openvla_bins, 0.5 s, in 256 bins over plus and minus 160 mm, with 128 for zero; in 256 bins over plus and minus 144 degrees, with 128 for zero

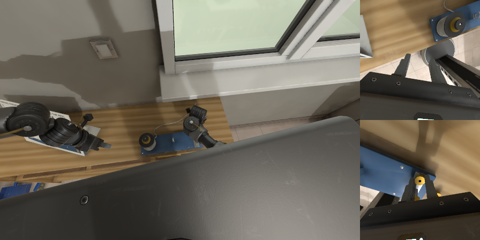R 92 71 859, 1 49 87, 71 -61 34, 23. L -357 113 634, 18 35 92, 90 32 -30, 46. Base. Camera 848, 0 -44 -90

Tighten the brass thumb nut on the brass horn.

128 127 128 128 128 128 88 128 128 128 128 128 128 106 128 128 128
